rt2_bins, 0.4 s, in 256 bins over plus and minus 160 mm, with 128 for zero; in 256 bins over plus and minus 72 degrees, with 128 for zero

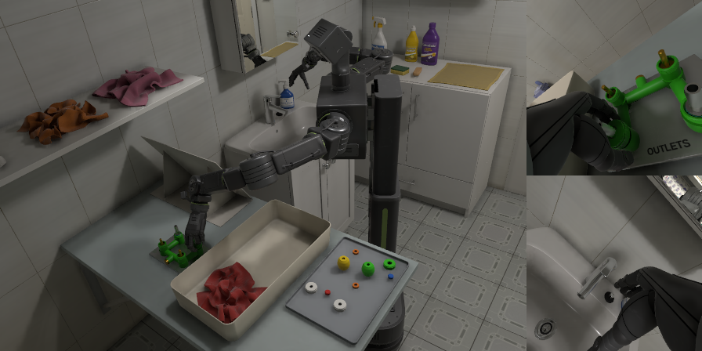R 273 -536 206, 0 0 -100, 90 -43 0, 81, tips 13 -10 103, 18 89 104, 3 90 105, -11 90 102, -24 88 86. L 531 423 50, -1 -3 -100, -16 -99 3, 41, tips 13 -12 105, 20 -66 106, 5 -67 105, -8 -34 55, -18 -32 50. Base. Camera -5 1449 1038, 21 -81 -55, -98 -18 -11

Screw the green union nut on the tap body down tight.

0 128 127 128 128 128 128 0 128 128 128 128 128 128 128 128 128 128 128 128 128 128 128 126 130 132 130 128 166 123 128 128 128 128 128 128 128 128 128 128 128 128 128 128 128 128 128 128
